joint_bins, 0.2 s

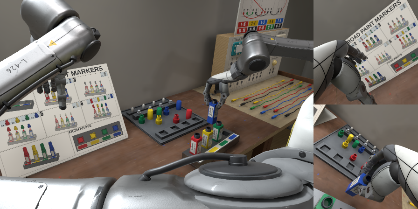R joints 46 84 -37 123 -116 69 -129, 536 -305 145, 2 0 -100, 100 5 2, 23, tips 16 32 134, 25 71 135, 6 71 135, -11 46 61. L joints 64 61 -39 123 61 -98 65, 634 227 275, 0 0 -100, -100 0 0, 104, tips 9 10 133, 25 -112 135, 7 -113 135, -11 -113 131. Torso joints 690. Base. Camera 41 371 530, 70 -56 -44, -61 -79 3

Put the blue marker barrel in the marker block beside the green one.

113 152 134 144 137 110 129 20 128 128 129 128 128 128 128 128 128 128 128 128 128 128 128 128 128 128 128 255 128 128 128 128 128 128 128 128 128 128 128 128 128 128 128 128
